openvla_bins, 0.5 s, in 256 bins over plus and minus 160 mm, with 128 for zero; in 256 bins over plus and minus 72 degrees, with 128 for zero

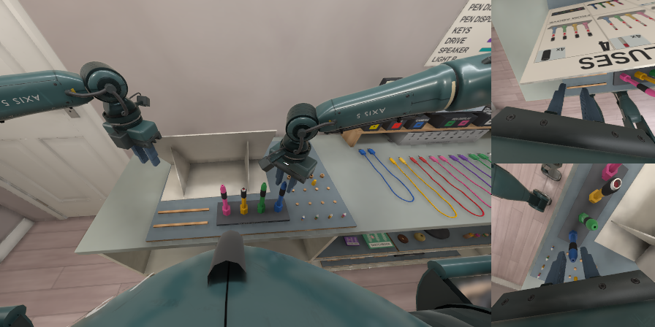R 115 62 484, 0 70 71, -72 -50 49, 28. L -271 -11 464, -1 69 72, 96 21 -19, 28. Base. Head -4 46. Camera 557, 0 -70 -71

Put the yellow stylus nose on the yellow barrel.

175 96 143 128 113 113 66 128 128 128 128 128 128 66 128 128 128 128 128
